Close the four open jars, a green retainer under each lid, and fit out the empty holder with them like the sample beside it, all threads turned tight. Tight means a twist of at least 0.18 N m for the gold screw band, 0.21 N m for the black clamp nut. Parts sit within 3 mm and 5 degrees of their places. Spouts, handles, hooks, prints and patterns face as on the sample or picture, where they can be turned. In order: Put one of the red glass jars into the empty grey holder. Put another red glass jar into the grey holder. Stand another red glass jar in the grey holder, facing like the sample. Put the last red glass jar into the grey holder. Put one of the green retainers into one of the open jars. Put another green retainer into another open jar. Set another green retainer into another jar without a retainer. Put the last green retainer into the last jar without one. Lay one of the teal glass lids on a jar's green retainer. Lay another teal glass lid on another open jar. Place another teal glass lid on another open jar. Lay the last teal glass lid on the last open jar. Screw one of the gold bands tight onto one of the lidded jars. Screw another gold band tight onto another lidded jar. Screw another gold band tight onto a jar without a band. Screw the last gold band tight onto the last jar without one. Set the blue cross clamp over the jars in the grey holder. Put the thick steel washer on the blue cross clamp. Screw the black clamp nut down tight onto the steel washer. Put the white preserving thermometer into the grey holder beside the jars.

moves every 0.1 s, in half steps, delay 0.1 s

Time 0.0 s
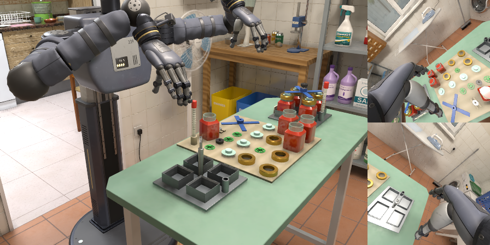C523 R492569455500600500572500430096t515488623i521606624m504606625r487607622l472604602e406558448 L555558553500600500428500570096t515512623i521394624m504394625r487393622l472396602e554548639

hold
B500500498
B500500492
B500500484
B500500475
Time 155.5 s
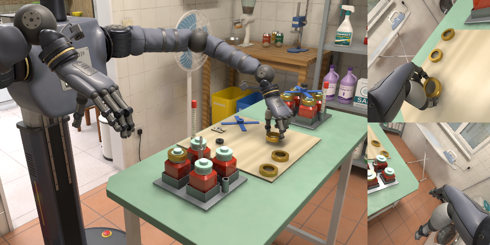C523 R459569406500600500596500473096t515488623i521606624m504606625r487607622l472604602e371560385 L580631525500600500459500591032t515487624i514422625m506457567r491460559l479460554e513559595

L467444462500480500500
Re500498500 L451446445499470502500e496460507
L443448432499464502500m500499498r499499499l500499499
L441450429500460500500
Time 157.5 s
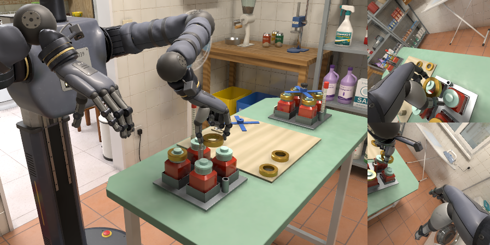C523 R459569406500600500596499473096t515488623i521606624m504606625r487607622l472604602e371560385 L517600452501600500404501472033t515487624i514422625m506455563r490458556l478458551e511537522

L485534481499488502500
L495520495
L500508500
hold
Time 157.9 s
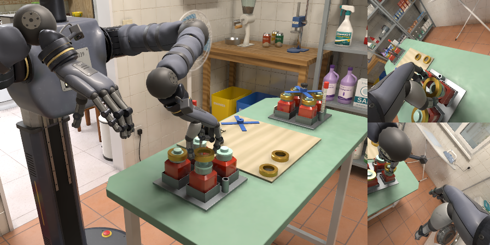C523 R459569406500600500596500473096t515488623i521606624m504606625r487607622l472604602e371560385 L513607447500600500408500461033t515487624i514422625m506455563r490458556l478458551e507541513

L500500500
hold
hold
L499506502
L499510504
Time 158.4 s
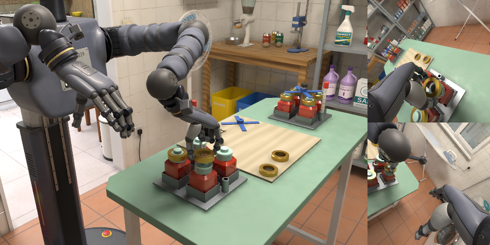C523 R459569406500600500596499473096t515488623i521606624m504606625r487607622l472604602e371560385 L513607447500600500408500462033t515487624i514422625m506455563r490458556l478458551e507542513

L499516504
L499518502t500478496i504523495r500499499
L500518500
L500516500
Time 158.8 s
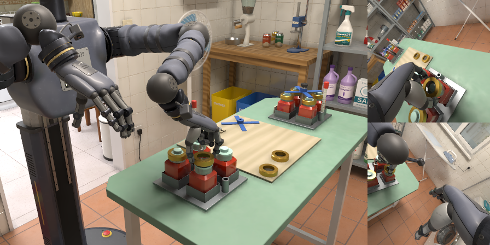C523 R459569406500600500596499473096t515488623i521606624m504606625r487607622l472604602e371560385 L513610447500600500408500462033t515487624i514422625m506455563r490457556l478458551e508544514

L500512500
L500508500
L500504500
hold
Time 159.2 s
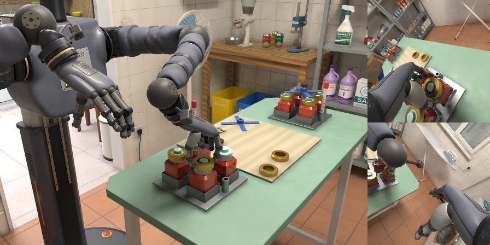C523 R459569406500600500596499473096t515488623i521606624m504606625r487607622l472604602e371560385 L513613447500600500408500462033t513487624i516423625m506455563r490457556l478458551e508545513

Lt503477496
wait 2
L500502500500520500500
L500502500500544500500
L502502501500570500500e526478549
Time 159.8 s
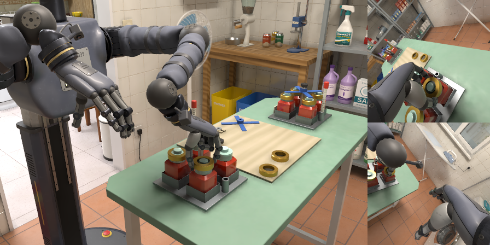C523 R459569406500600500596499473096t515488623i521606624m504606625r487607622l472604602e371560385 L513613447500600500406500467033t514487624i516423625m506455563r490457556l478458551e508545514

L502502499500590500500
L502502499500600500500
L502502499499602502500t503477496e532490584
L502502499499600502500
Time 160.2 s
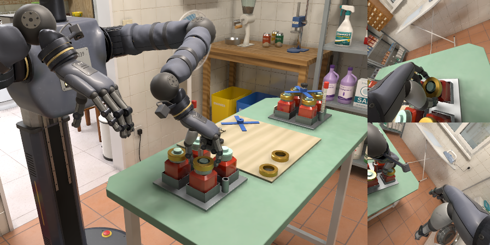C523 R459569406501600500596499473096t515488623i521606624m504606625r487607622l472604602e371560385 L513613447500600500404500528033t514487624i516423625m506455563r490457556l478458551e515541527

L501502498500598500500
L501502498498590499500e515502558
L499502498499582502500e506484539
L499502498499576502500
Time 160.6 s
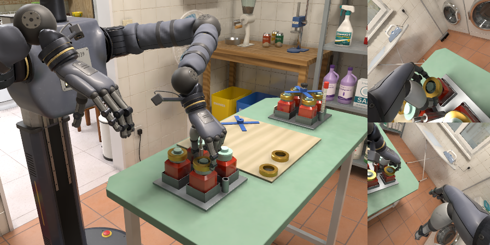C523 R459569406500600500596499473096t515488623i521606624m504606625r487607622l472604602e371560385 L513613447500600500447500585033t516487624i516423625m506455563r490457556l478458551e519541542

L501502498500568500500
L501502498498562499500
L499500498500562500500e508552509
L499500498500566500500e508586502
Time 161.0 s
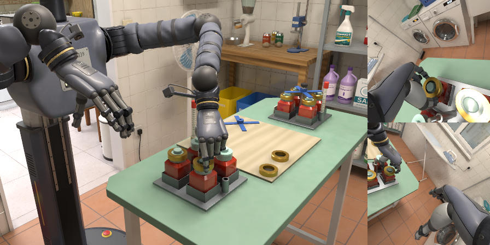C523 R459569406500600500596499473096t515488623i521606624m504606625r487607622l472604602e371560385 L513613446500600500497500600033t516487624i516423625m506455563r490457556l478458551e520542547

L499502498500572500500e501600490
L498502499500578500500e492586469
L498502499500588500500
L498502499501598498500
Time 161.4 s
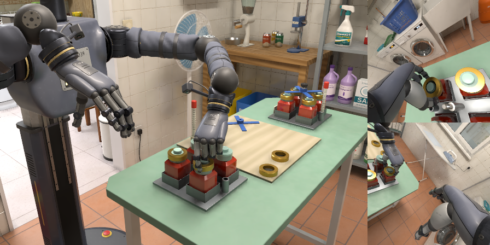C523 R459569406500600500596499473096t515488623i521606624m504606625r487607622l472604602e371560385 L513613446500600500547500588033t516487624i516423625m506455563r490457556l478458551e520560544

L498502501501602498500
L498502501500594500500t501486499i501514498
L498502501500574500500t500498500i500502500
L499500502501550498500t500501500i500499500
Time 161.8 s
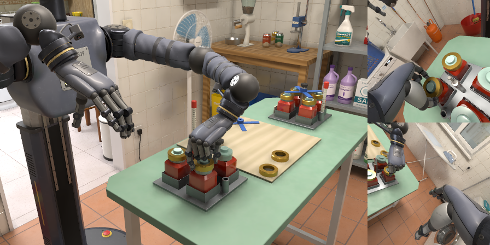C523 R459569406500600500596500473096t515488623i521606624m504606625r487607622l472604602e370560385 L512614446499600500594501535033t516487624i516423625m506455563r490457556l478458551e514564525

L499500502501524498500t499502500i500497500
Lt500503500i501497500
Lt499504500i500494500m500501502r500501501l500501501
L502500501500492500500m500501505r500501502l500502504e506494508
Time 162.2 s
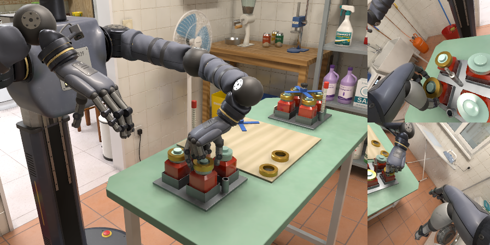C523 R459569406500600500596499473096t515488623i521606624m504606625r487607622l472604602e370560385 L512614446499600500599501513038t516491624i516420625m506455563r490457556l478458551e511564518

L502500501500472500500t499501500m500502507r500502506l500501503e518498532
L502500501501446498500t499499500m500501507r500501504l501501505
L501500502500420500500m500500506r500503504l501501504
L501498502500406500500r500502503l501501504e535496597
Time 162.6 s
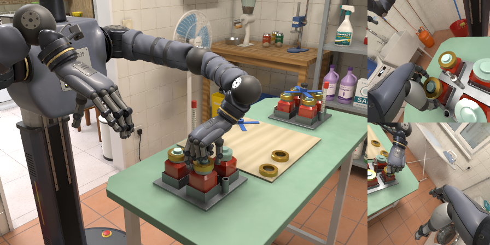C523 R459569406500600500596499473096t515488623i521606624m504606625r487607622l472604602e371560385 L512614446500600500594500533042t515493624i515415625m506457570r490459561l478460555e514564525

L501498502498400499500r500501503l500500502
L499498502498404499500m500500501r500500502l500500502e522468577
L498498499498416501500r500500502e514456554
L498498499498424501500r500499502
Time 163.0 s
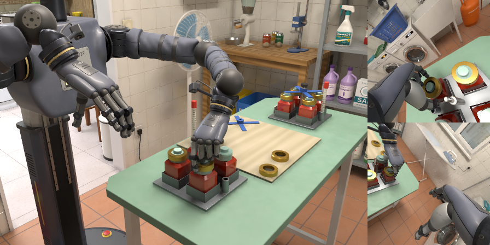C523 R459569406500600500596500473096t515488623i521606624m504606625r487607622l472604602e370560385 L513614446501600501549499587041t515492624i515415625m506457574r490461564l479461559e520560544

L500500500500428500500
L499500502500432500500e499448502
L500498500499432502500
L500498500499430502500
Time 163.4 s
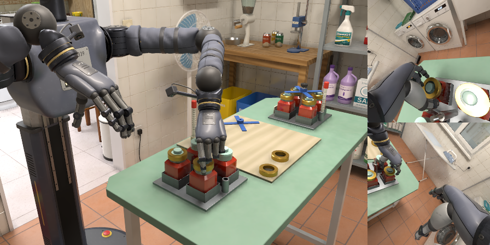C523 R459569406500600500596500473096t515488623i521606624m504606625r487607622l472604602e370560385 L512614446501600500497500600041t515492624i515415625m506457574r490460566l479461560e521550548

L500500500500422500500
L500500500500416500500
L502498499500408500500e489496445
L502498499500400500500
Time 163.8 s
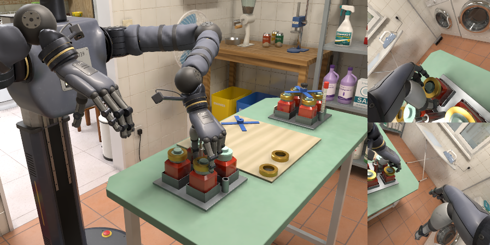C523 R459569406500600500596500473096t515488623i521606624m504606625r487607622l472604602e371560385 L512614447500600500444500583041t515492624i515415625m506457574r490460566l479461560e520548544

L501500498501396498500e475502418
L498502499502396501500
L500498500502396501500e464512415
L499498502502396501500t500498500i499503500
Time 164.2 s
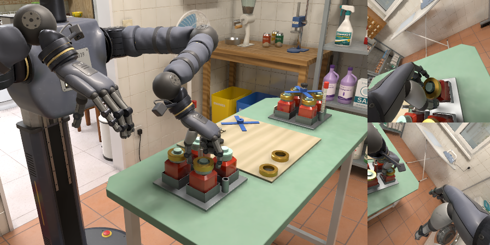C523 R459569406500600500596500473096t515488623i521606624m504606625r487607622l472604602e371560385 L513613446500600499402500522041t515492624i515415625m506457574r490460566l479461560e515549527

L499500502502412501500t500496500i499506500
L498502501502436501500t500496500i500505500e471510450
L499502502502464501500t500496500i500505500
Lt500496500i500505500
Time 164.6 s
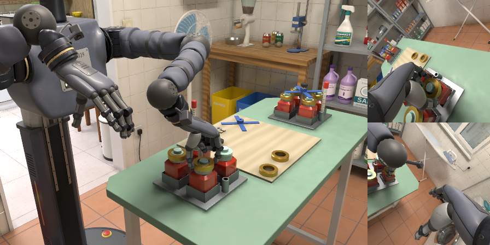C523 R459569406500600500596500473096t515488623i521606624m504606625r487607622l472604602e371560385 L513613446500600500409500459036t515489624i515420625m506457574r490460566l479461560e508552513

L499500502500498500500t501500500i500502500
Lt501491499i501509499m500500499r500500499l500500499
Lt501483498i502517497m500500497r500500497l501500497
L500500500500502500500t501478497i502521496
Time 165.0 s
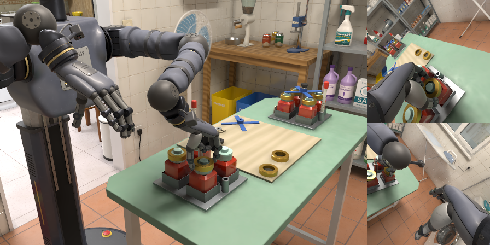C523 R459569406500600500596500473096t515488623i521606624m504606625r487607622l472604602e370560385 L513613447500600500412500453033t515488624i515422625m506457574r490460565l479461559e507552512

L500500500500518500500m500500497r500500497l501499497e507488512
L500500500500538500500t501477496i502523495m500500497r500500497l501500497
L502500501500566500500m500500497
L502500501500590500500i503523496m500500497r500500497l500500498e535474566
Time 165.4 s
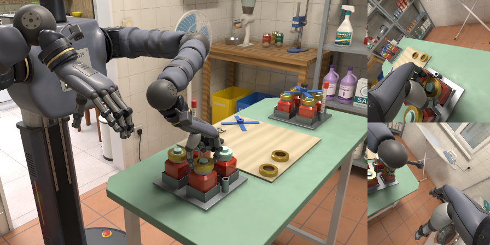C523 R459569406500600500596500473096t515488623i521606624m504606625r487607622l472604602e371561385 L513613446500600500406500466032t515486624i514422625m506457570r491460562l479460556e509550514

L500500500500600500500
L500500500500602500500m500500497r499500497l500500498
L502500501500604500500e531492588
L502500501500604500500m500500497r500499498l500499498
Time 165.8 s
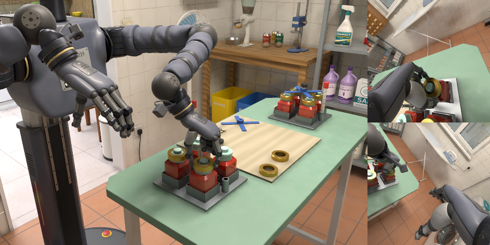C523 R459569406500600500596499473096t515488623i521606624m504606625r487607622l472604602e371560385 L513613446500600500407500536032t515487624i514423625m506457567r490460559l479460554e516546530

L502500501499596502500
L500500500499588502500e510490553
L502500501499580502500t499477496m500499499r499499499l500499499
L502500501499572502500e504496524
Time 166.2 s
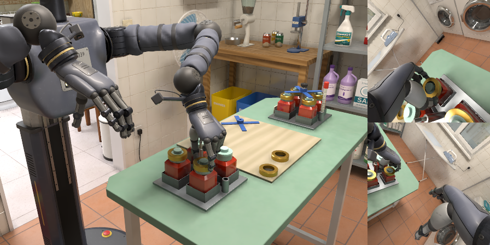C523 R459569406500600500596499473096t515488623i521606624m504606625r487607622l472604602e371560385 L512614446500600501461499592032t516486624i515422625m506456564r491459557l479459552e520544546

L502500501498566501500
L502500501498564501500m500499499r500498499
L502500499500566500500e503552497
L502500499500566500500e500574492
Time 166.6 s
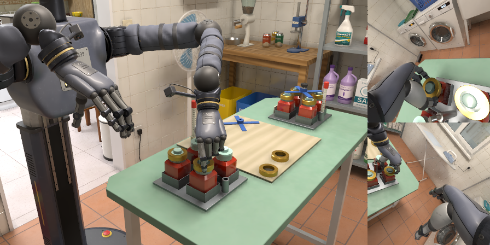C523 R459569406500600500596499473096t515488623i521606624m504606625r487607622l472604602e371560385 L512614446500600500505500600032t515486624i515422625m506455563r490458556l478459551e521547548

L501500498499568502500e494588476
L502500501501582502500e486580454
L502502501502596501500
L498502499500602500500
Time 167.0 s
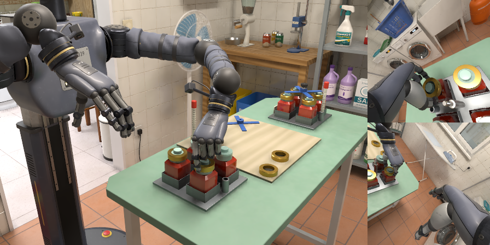C523 R459569406500600500596499473096t515488623i521606624m504606625r487607622l472604602e371560385 L513614446500600500556500583033t515486624i515422625m506455562r490457556l478459551e520563543

L498502499500600500500t499483498i502517497
L498500499502584501500t500494500i501506500
L499500498502560501500t500501500i500499500
L501500498502532501500t500502500i500498500
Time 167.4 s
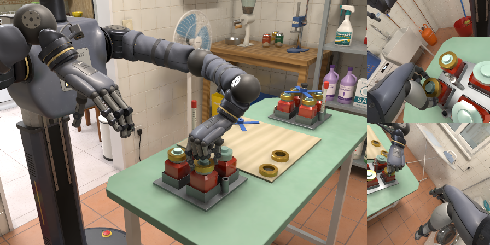C523 R459569406500600500596499473096t515488623i521606624m504606625r487607622l472604602e371560385 L512614447500600499596500527033t515487625i515422626m506455562r490457556l478459551e513566524

L500500500t499503500i500497500
Lt499504500i500496500
L499500502501496498500i500494500m500501505r500502504l500500503
L500500500500480500500i500496500m500502507r500501504l500501503e512498524
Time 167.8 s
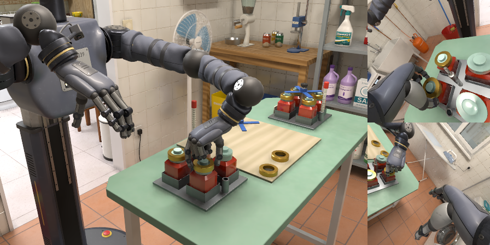C523 R459569406500600500596499473096t515488623i521606624m504606625r487607622l472604602e371560385 L512614446499600500599501513039t515490625i515418626m506455562r490457556l478459551e511565518

L500500500500456500500m500501508r500502507l501502506
L501500502500430500500m500500506l500501504
L501500502500410500500m500500505r500500504l500500503e536504600
L501498502498402499500t500499500r500500502l500500502
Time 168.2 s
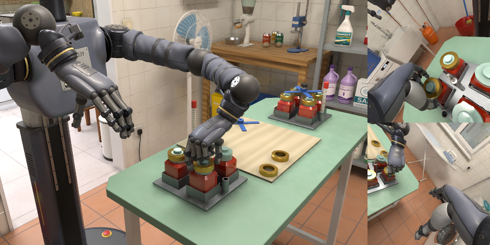C523 R459569406500600500596499473096t515488623i521606624m504606625r487607622l472604602e370560385 L512614446500600501590500543042t515492625i515414626m506456571r490459562l478460556e515566528

L499498502498402499500r500500502
L498498499498410501500
L498498499498420501500r500500502l501500501
L500498500499424502500
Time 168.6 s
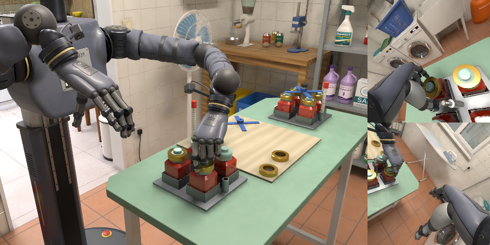C523 R459569406500600500596499473096t515488623i521606624m504606625r487607622l472604602e371560385 L513614447501600500540500592041t515492625i515414626m506457574r490459565l478460558e520563546

L500500500499424502500
L500500500500424500500
L500500500500420500500
L501498498500414500500
